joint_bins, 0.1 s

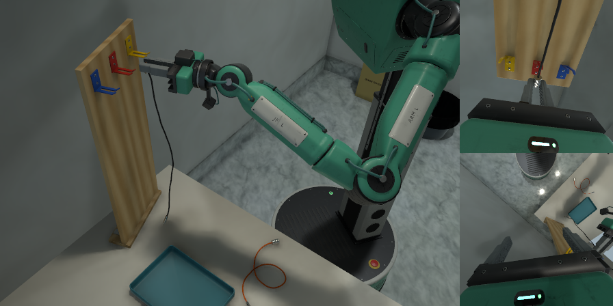R joints 126 26 -102 85 -59 97 -122, 587 -103 724, 0 0 -100, 0 100 0, 110. L joints 51 36 -43 104 31 -29 28, 754 120 609, 83 -55 -1, 55 83 1, 14. Torso joints 856. Camera 827 993 1163, -22 -68 -70, -96 29 2

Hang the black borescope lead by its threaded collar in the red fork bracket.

128 128 128 128 128 128 128 255 131 126 126 124 130 129 126 0 128
